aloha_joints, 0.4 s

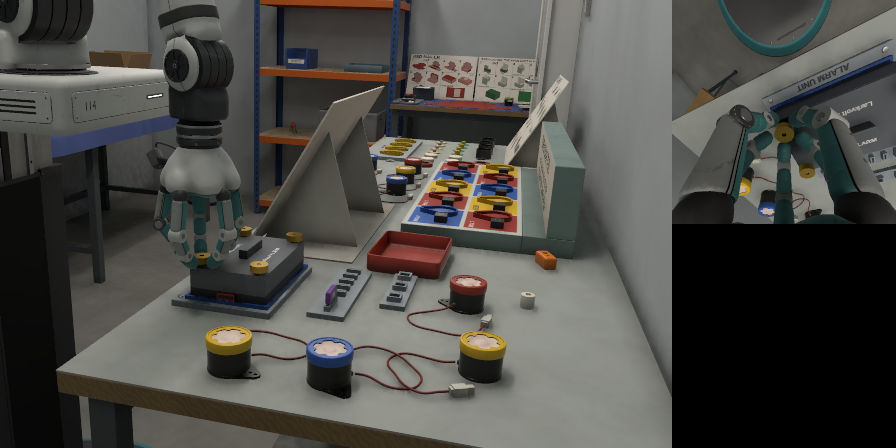R joints 20 25 140 -1 15 -29, 370 -113 873, 0 -1 -100, 98 19 0, 31, tips 0 -23 146, 22 -7 147, 14 19 146, -14 19 147, -22 -7 146. Torso joints 734. Base. Camera 761 -900 1168, -24 93 -28, 97 26 4
[0.347, 0.437, 2.438, -0.024, 0.265, -0.512, 0.19, 0.000, -0.023, 0.146, 0.022, -0.007, 0.147, 0.014, 0.019, 0.146, -0.014, 0.019, 0.147, -0.022, -0.007, 0.146, 0.734, 0.000, 0.000, 0.000]

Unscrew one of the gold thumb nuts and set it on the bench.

[0.348, 0.438, 2.438, -0.018, 0.265, 0.363, 0.19, 0.000, -0.023, 0.146, 0.022, -0.007, 0.147, 0.014, 0.018, 0.146, -0.014, 0.019, 0.146, -0.022, -0.007, 0.146, 0.734, 0.000, 0.000, 0.000]
